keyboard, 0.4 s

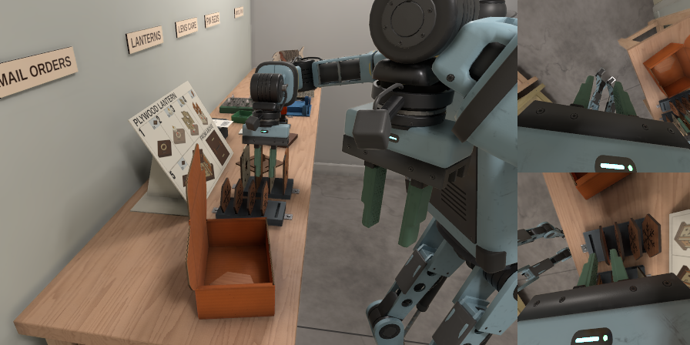R 11 422 841, -3 98 -21, -98 0 18, 24. L 140 232 334, 1 100 -1, -61 1 79, 36. Base. Camera 549, 0 45 89, 100 1 0

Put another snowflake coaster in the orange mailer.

R> f7 w1 x3
